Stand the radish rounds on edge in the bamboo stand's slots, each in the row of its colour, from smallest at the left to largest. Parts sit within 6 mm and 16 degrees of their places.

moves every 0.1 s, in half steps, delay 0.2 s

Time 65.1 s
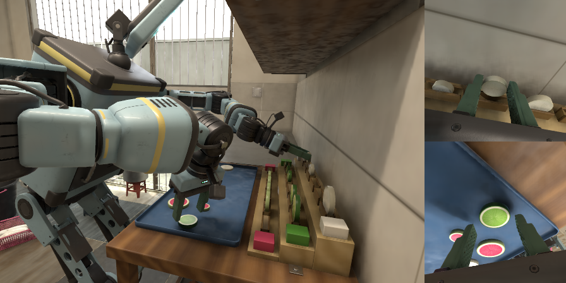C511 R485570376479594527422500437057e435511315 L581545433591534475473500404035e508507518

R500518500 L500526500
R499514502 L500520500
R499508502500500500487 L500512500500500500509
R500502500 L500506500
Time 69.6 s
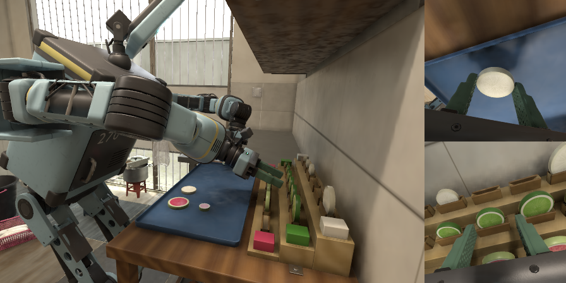C511 R543554398586543472467505406056e465504348 L519562473486597480565494424052e495508554

R388488445549536545500e448486424 L547444397512524453500
R389492441552536547500e436490420 L550452391512524450500
R391494438552536547500 L551462389512526450500
R392500433552538547500 L552468388511526452500
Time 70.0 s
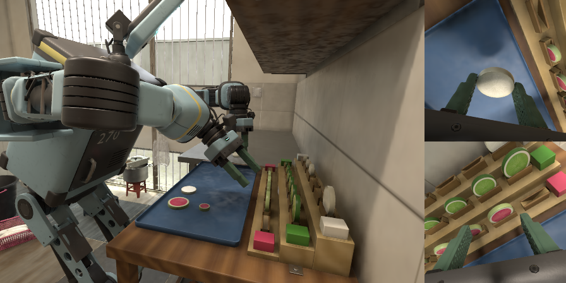C511 R520551387561575474441522422070e454500332 L528549452516598489547483414052e505500533

R392504433552538547500 L552476388511526452500
R393504432552538547500 L552480385512526450500
R393506432552536547500 L553484383512526450500
R398506435552536544500 L555486385512526450500
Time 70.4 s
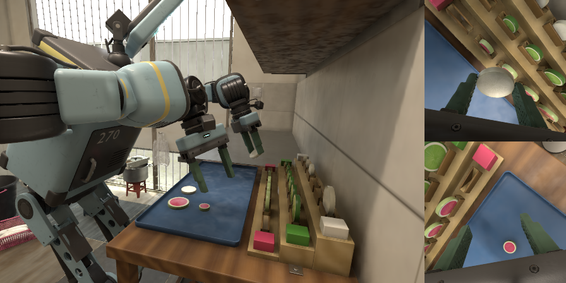C511 R497551373527596495416521450070e435502315 L539543427547588491523479405052e508495509

R407506443548534542500 L558490384510526449500e485496398
R421504454542530537500e410508471 L556496386510526449500e478502397
R442502466531522528500 L558500384512526450500
R464500478519514518500 L558504387511526452500
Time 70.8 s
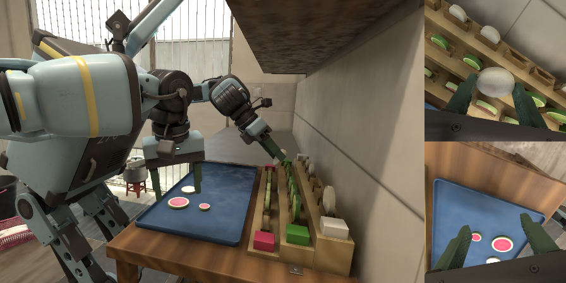C511 R477552361501597525403507478070e413505306 L551541403574566487498484401052e505494486

R482502491510506510500 L554510402510524456500
L546514421509520461500
L534516448505516471500
L524516470505512481500
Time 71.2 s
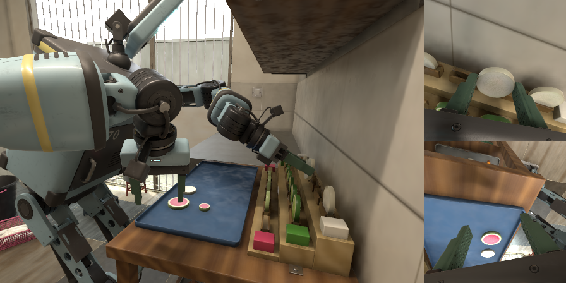C511 R472552358494594534401500484070e407506304 L562542382588542478478496403052e498501467

L514512489
hold
L502502501498500499500
hold
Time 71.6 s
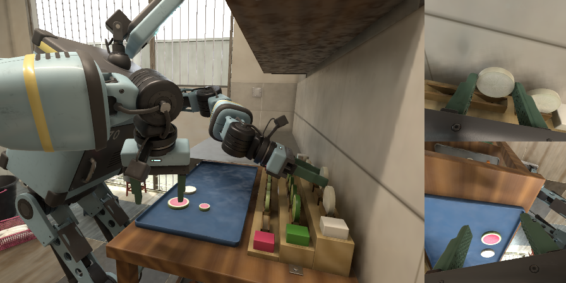C511 R472552358494594534401500484070e407506304 L565544378590534475473500404052e496505463

hold
hold
hold
L502500501497500485500
L500500500493500474500
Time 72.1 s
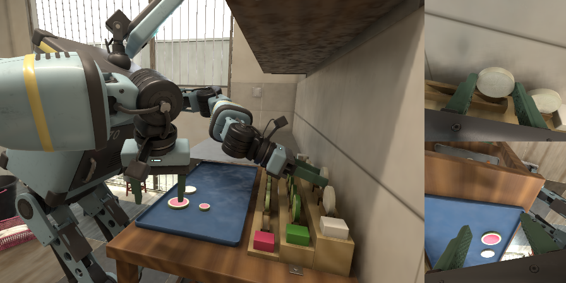C511 R472552358494594534401500484070e407506304 L565544378591534474473500404052e496505464

L497506497494500479500
L498512499
L500526500
L500534500
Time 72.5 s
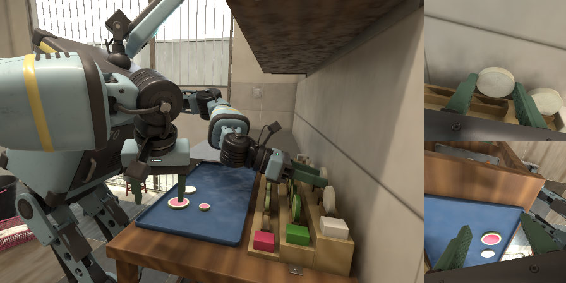C511 R472552358494594534401500484070e407506304 L565545378594521473473500404052e496508463

L498530499
L500524500502500501510
Le497498495
hold
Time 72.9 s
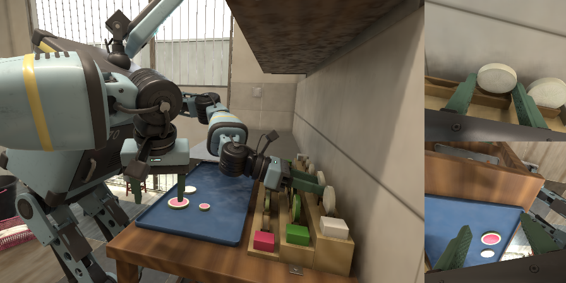C511 R472552359494594534401500484070e407506304 L565550378594520474473500404053e495512462

hold
L497500500
L487494503
L472488509497500503500
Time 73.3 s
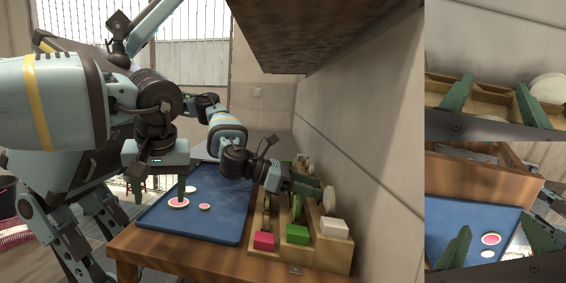C511 R472552358494594534401500484070e407506304 L565551378594521474473500404062e494511461

L452484515493492515500
L432484520489484530477
L416488522485474547500
L406496524479468560500
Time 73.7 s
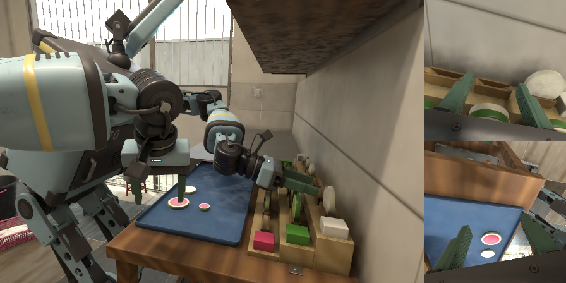C511 R472552358494594534401500484070e407506304 L557548380593527476477495403062e497506465

L403506524479464568500
L401512523476462571500e503500505
L399518523475462572500
L400522525476462574500
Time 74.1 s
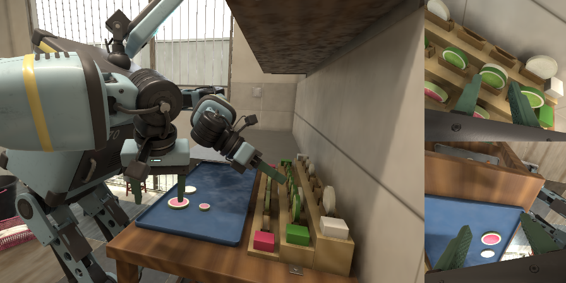C511 R472552358494594534401500484070e407506304 L537548385577562489506476403039e498504467

R500500500 L406530524478462572500
L404536523478460572500
L407542523478462572500
L411548521475462572500e508576545
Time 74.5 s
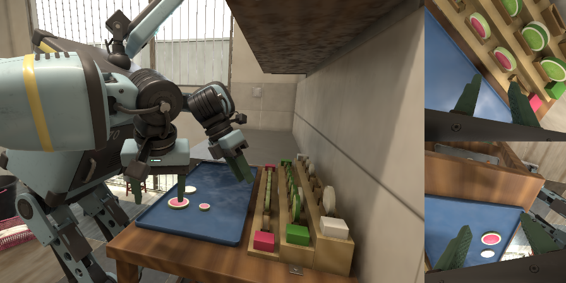C511 R472552358494594534401500484070e407506304 L517553389539592491545473415039e500512472

L428552516477466566500
L444548512482470557500
L464540507486478543500
L479528504491486526500
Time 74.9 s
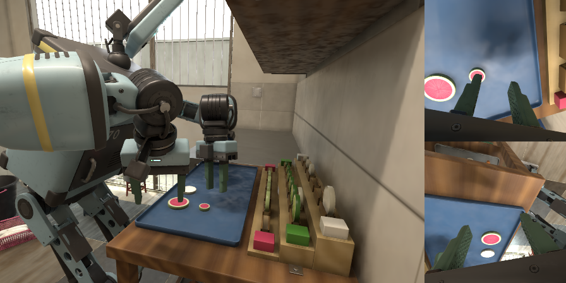C511 R472552358494594534401500484070e407506304 L500563393495598479575490434039e501528481

L490514502496494515500
hold
hold
hold
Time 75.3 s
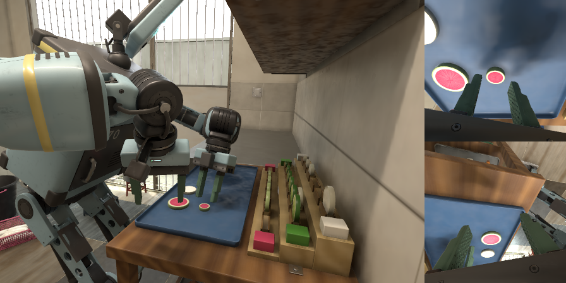C511 R472552358494594534401500484070e407506304 L496568394480594472581500441039e500534484

L500512500
L501522498
L501526498
L500520500
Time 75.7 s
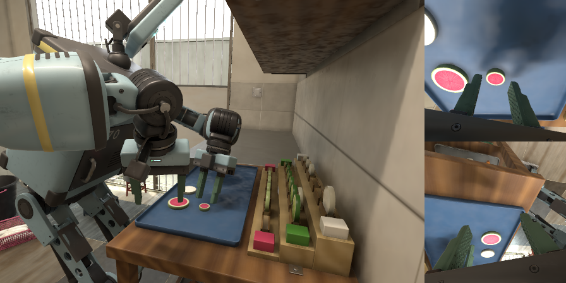C511 R472552358494594534401500484070e407506304 L496570394480594472581500441039e499535484

L500514500
L500508500500500500488
hold
hold
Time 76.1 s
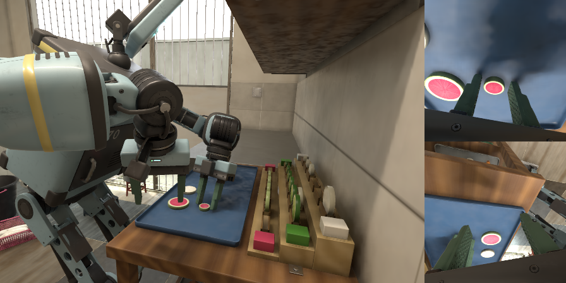C511 R472552358494594534401500484070e407506304 L496573394480594472581500441030e499537484

hold
R500500503 L500498500
R501504514500496500500 L503482503501502496500
R503506531500490500500 L510464510503504490500
R504508555500482500500 L526448529508512478500
R506510575500476500500 L544440551511520468500
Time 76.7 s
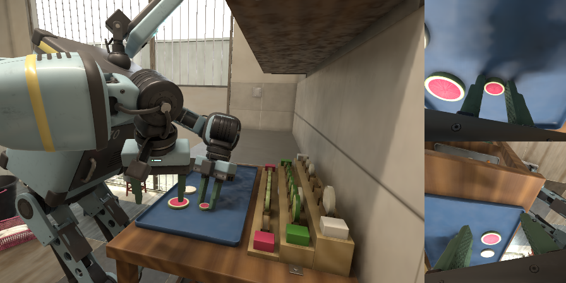C511 R472553360494594534402500482070e410506305 L496571394482595473580499441029e500534484

R508516592500470500500 L562444573515528456500
R509520600500468500500e589506533 L576456587520534447500
R511528601500468500500e590508542 L582468592522536441500e525442564
R510536593500468500500e586516546 L583478595522536438500e518446576
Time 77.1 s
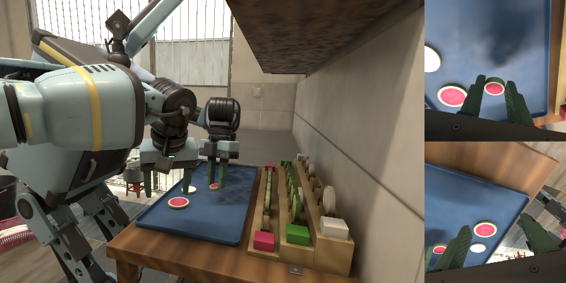C511 R474555377487594532407500463070e426508310 L507559407505598483567484428029e506523492

R508544573501470498500 L584484596522538438500e512456587
R504552552500474500500 L583494595522538441500e506472595
R503544531500482500500 L587494593521538440500e499474600
R503532515500488500500 L587500593522538438500
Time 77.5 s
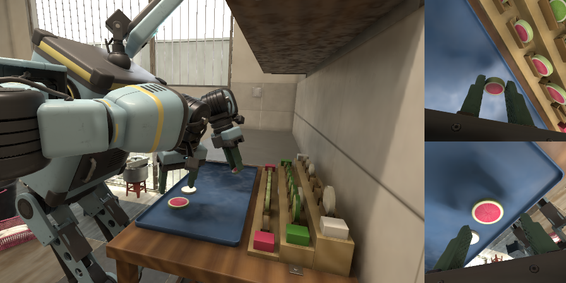C511 R476564395480594528418500443070e441512319 L525555427545589492534474410029e508513510

R501514506 L587506593522538438500
R499504502501498498500 L586508588519536438500
L578514576517534444500
R501500498500500500500 L563516559515530453500
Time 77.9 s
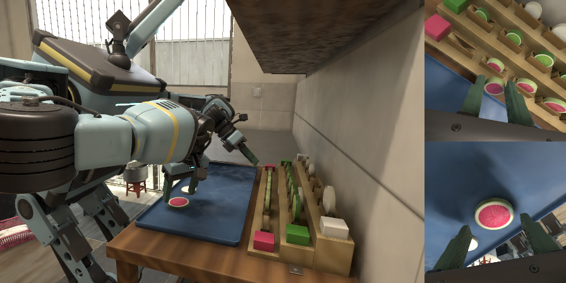C511 R476569398478594527422500437070e443515321 L543555447578561487497483402029e504512534

R501500498 L547518538513522464500
L530518520509514476500
L517510508503506487500
hold
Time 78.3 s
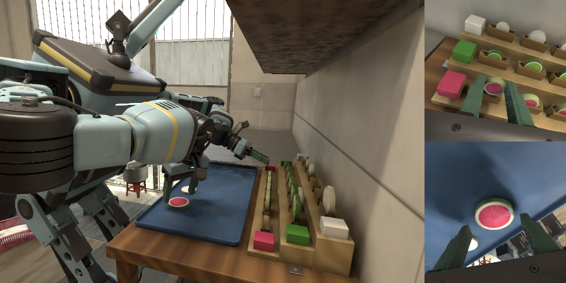C511 R476569398478594527422500437070e443515321 L555559459590537476475498403029e499515545

L500500500
L500500500500500500500
R500502500
R500510500 L500506500
R500518500 L503512500
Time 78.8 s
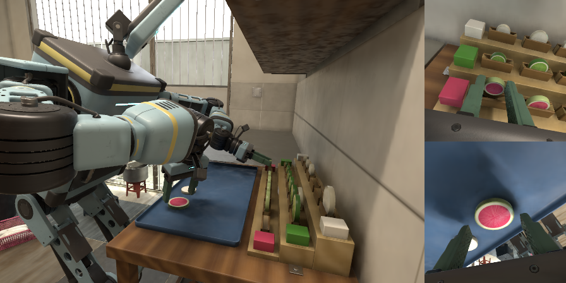C511 R476569398478594527422500437070e443515321 L557560459590534475473500404029e499516546

R500522500 L503520500
R500520500 L500522500
R500514500 L497518500
R500506500500500500486 L500510500500500500509
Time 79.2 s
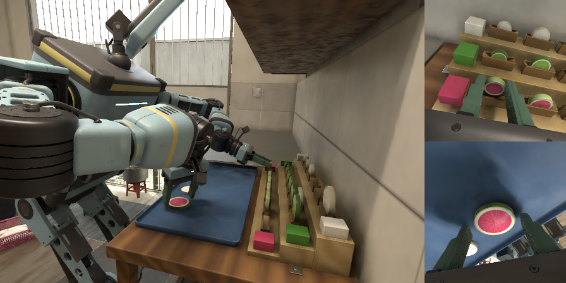C511 R476573398478594527422500437070e443517321 L557563459591534475473500404029e499518545

R500502500 L500504500
hold
hold
R500498500 L497500500
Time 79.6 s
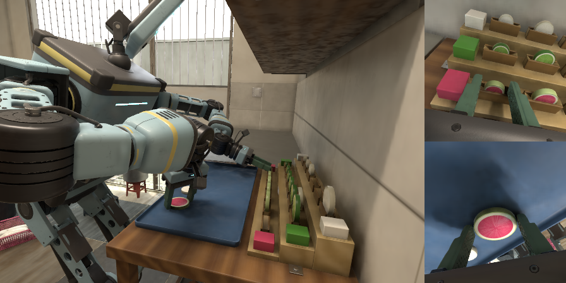C511 R476574398478594527422500437059e443517321 L557565459591534475473500404038e499519545

R501484498498498496500 L486494501
R505468497493496489500 L468486502500500503500e499488504
R520448488486494479500 L443478495500496513500e504480498
R536436478478488467500 L423476484499490527519e511476486
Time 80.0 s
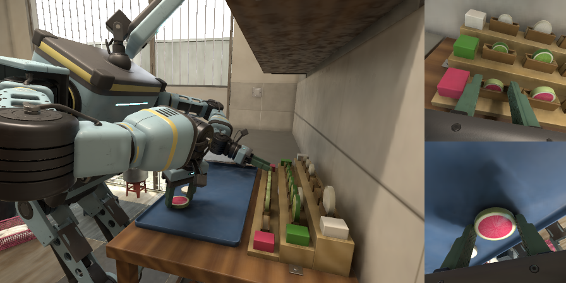C511 R477571398481595525423501436058e443515321 L554564459590535475473500404038e499518546

R557438464470484455500 L409480470498486544500
R575448455463480447500 L400484458500482557500
R588460448460478442500e505458504 L397490450500480564500
R594472445459478439500e497468497 L396496444500480567500
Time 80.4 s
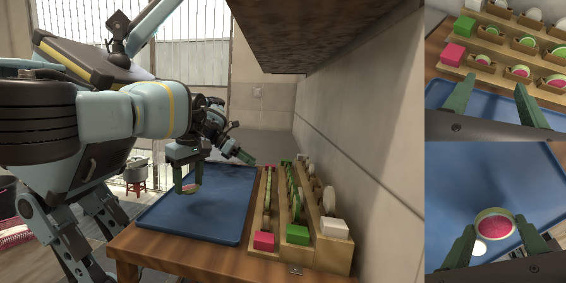C511 R488559391510599504433510426058e444505322 L535559454578559482483492402057e502513539

R595482443459478436500 L399500441500480567500
R595492443459478436500 L401500438500480567500
R594502445459478439500 L402506436498480566500
R591508448461480440500 L407510437497480564500
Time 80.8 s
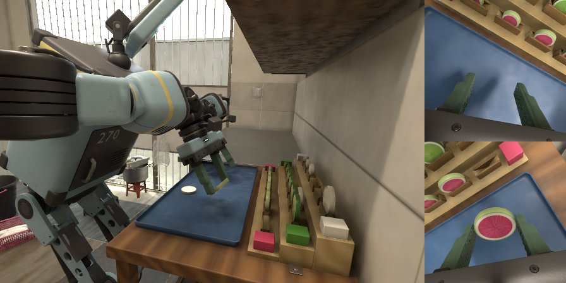C511 R508554379554582481452512413058e443502321 L513559441543590490503487401057e507512522

R583514454464482443500 L407516437498480566500e502528434
R570520461468482451500 L408520436498482566500
R547522474476486463500e496532499 L420524443499484558500
R528520484485490475500 L434528454498484553500
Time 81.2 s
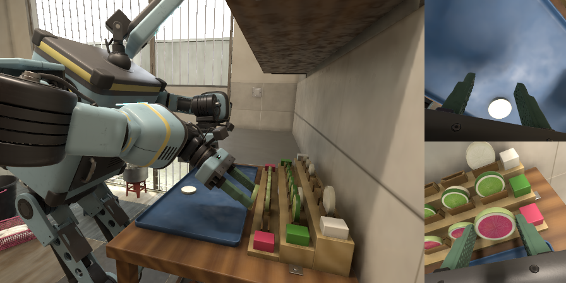C511 R526557369584547474468504405058e442509320 L493562427498600491522492403057e508518507

R513516493490494487500 L453526469499488540500
R504508498 L471524485498492524500
L486512491498496512500
hold
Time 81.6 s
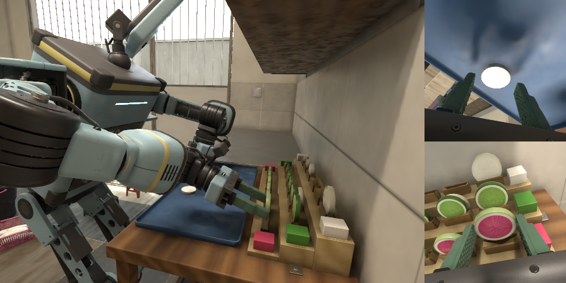C511 R530559367590534475473500404058e442513320 L483567420470595489532499405057e506527502

L500500500
L502502501500500500500
R500502500
R500506500501502498500 L500508500
R497512500 L498518499
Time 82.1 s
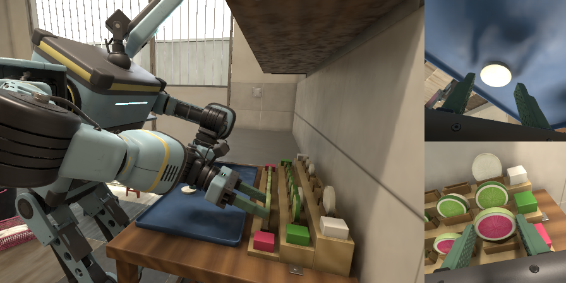C511 R530559367590535475473500404058e442513320 L482568420468594489533500406057e505528502

R499520502 L500524500
R500524500 L499520502
R500520500 L499514502
R500510500500500500510 L500508500500500500487
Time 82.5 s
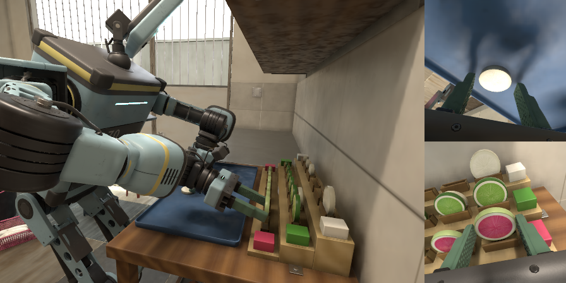C511 R530563367590534474472500404058e442515321 L482572420468594489533500406057e505530502

hold
R500502500
hold
L500498500
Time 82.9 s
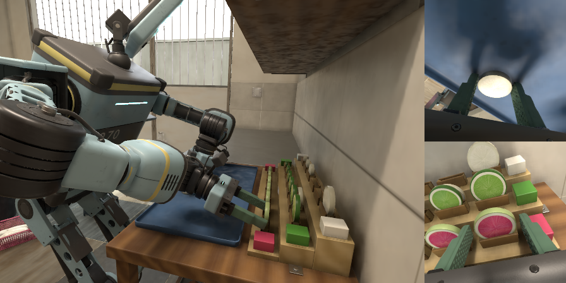C511 R530565367590534474472500404068e442516321 L482573420468594489533500406047e504531502

L501484498500502497500
L507466498499502492500
L521444494499504482500
L537428489501508473500
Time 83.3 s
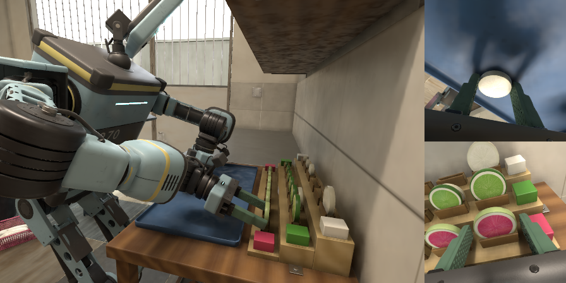C511 R530565367590534474472500404068e442516321 L483570420470595489532499405046e505529502

R489492501 L562422484503512461500
R475484503 L584428478502514453500
R463464495 L598440474502516447500e504426473
R456446485500500500522 L606450470501518444500e500432474
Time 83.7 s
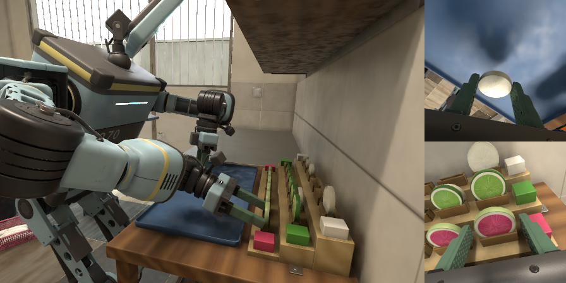C511 R527563368590534474472500404068e441516320 L495554416496600491524493403046e507514496

R463432463 L610460468501518444500e498444480
R477426443 L610466468500516446500e497458485
R491426428 L615476469501516444500e496466486
R499428425 L616480468500518443500
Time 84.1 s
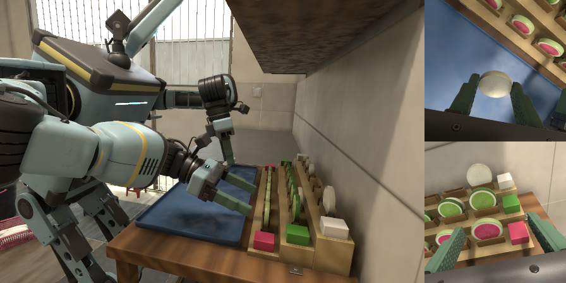C511 R520550360590534474472501404090e430508313 L518545410534594491507488401046e507502491

R504436431 L617486466500518443500
R504446441 L619492468501518444500
R500462459 L617498466501518444500
R499474473 L615502467500518443500
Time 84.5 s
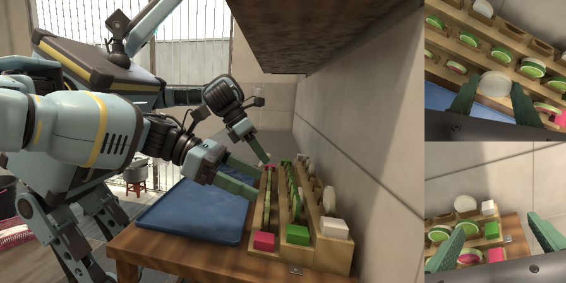C511 R520536346590534474472501404090e417501307 L543541404567573486490490401046e506499489

R499486489 L601510471500516449500
L586516477500514456500
R500500500 L561518482499512466500
L537520489500508477500
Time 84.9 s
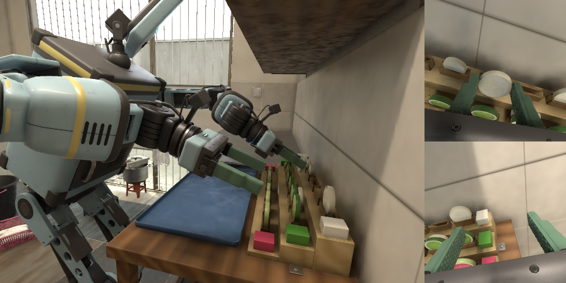C511 R520532342590534474472501404090e413500306 L565542398587544478477497403046e505504485

L518514494499504489500
hold
hold
hold
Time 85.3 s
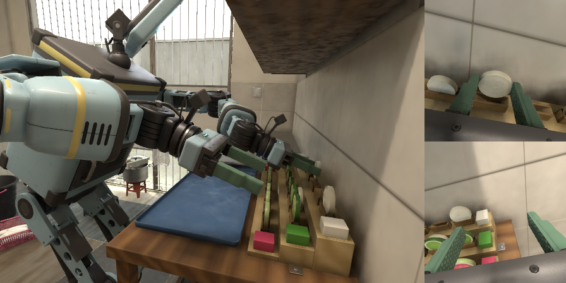C511 R520532342590534474472501404090e413500306 L570544396591534475473500404046e505508483

hold
L500508500
L499514502e500500500
L497522500
L498524499
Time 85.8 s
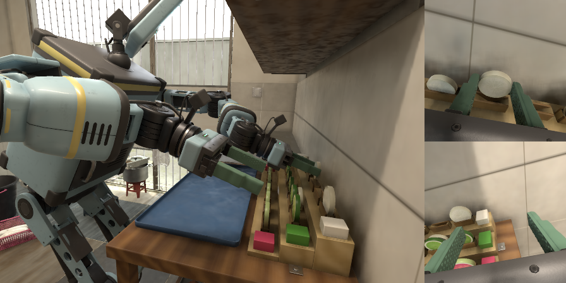C511 R520532342590534474472501404090e413500306 L570546396590534475473500404046e505508483

L500520500
L500512500500500500510
hold
L500502500
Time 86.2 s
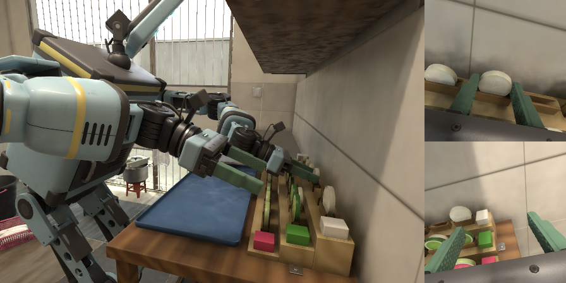C511 R520532342590534474472501404090e413500306 L570550396591534475473500404047e505510483

hold
L499500502
L485492506
L466482511
L441468519500500497500
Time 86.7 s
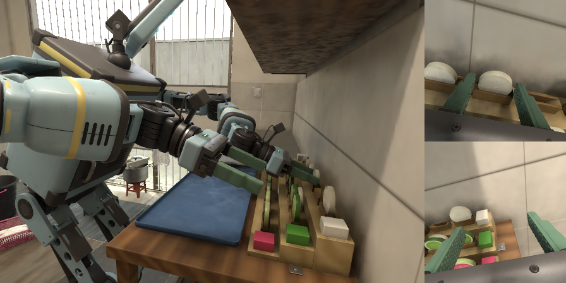C511 R520532342590534474472501404090e413500306 L570550396590534475473500404056e505510483

L419460527499500494540
L401456533498500493540e508464532
L392454538498500490539e506466528
L386456542498500490500e504474521
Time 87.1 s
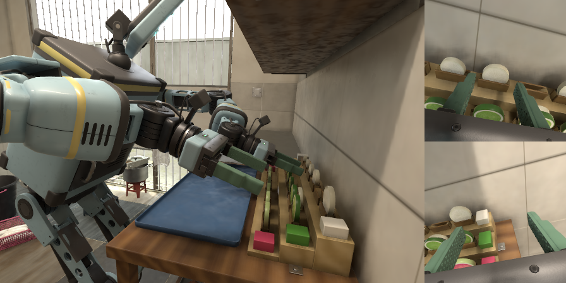C511 R520532342590534474472501404090e413500306 L555543401591532474473500404068e507504490

L385460543498498490500e501480508
R500498500 L400462538498498490500
L416470530499500492500
L441478522499500494500
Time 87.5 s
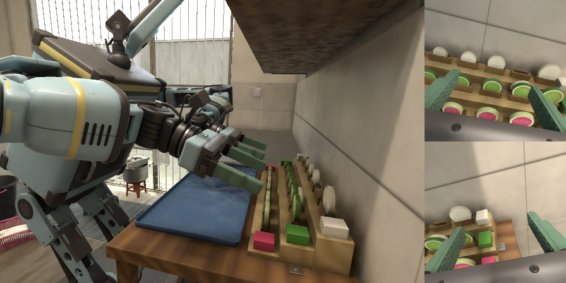C511 R520532342590534474472501404090e413500306 L531534409593525473473500404100e507499493

L462486515498498496500
L482492506
hold
L500500500
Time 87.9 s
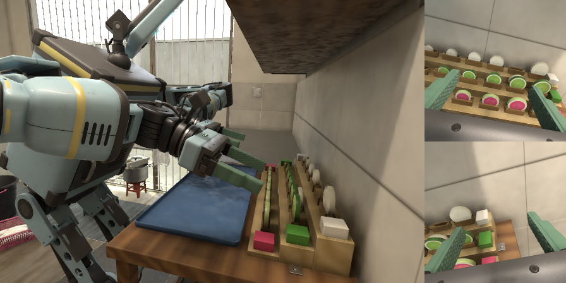C511 R520532342590534474472501404090e413500306 L520530414594521473473500404100e507498492

hold
R502500501499498502469
R513502513502498507500e522484508
R529506528504500514500
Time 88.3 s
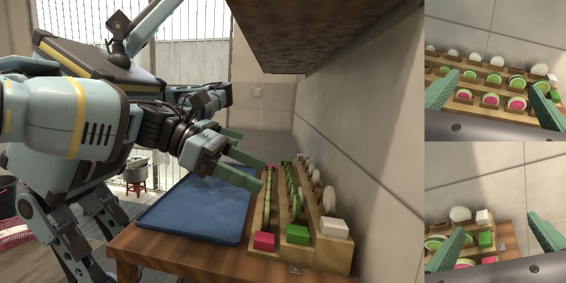C511 R520532342590535474473500404086e413500306 L519530414594521474473500404100e507498491

R549510550507500523500
R565514568509500533500
R578518581511500540500 L500500500
R586522590512500543500
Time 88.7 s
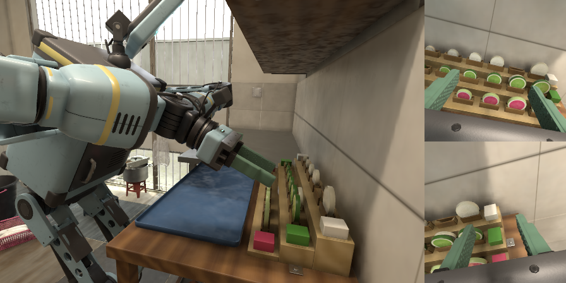C511 R529534352583550476473500404059e429494312 L519530414594521474473500404100e507498491

R587530593512500546500
R580538588512500543500
R565548573513500538500
R550556556511500534500
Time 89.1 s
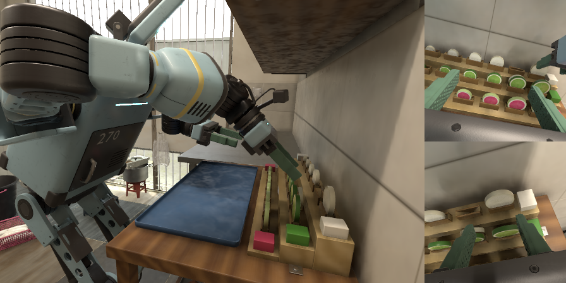C511 R548541371563575482472500404059e453490333 L519530414594521474473500404100e507498491

R532550534509500528500
R517538517506500518500e527518540
R506520505e512508517
Re502498504
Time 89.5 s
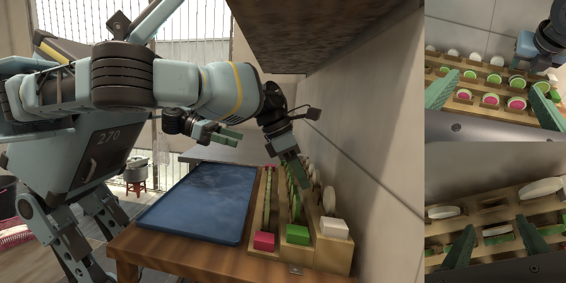C511 R555551380546588487472500404059e464495347 L519530414594521474473500404100e507498491

R501500498500500500500
R501502498
hold
hold
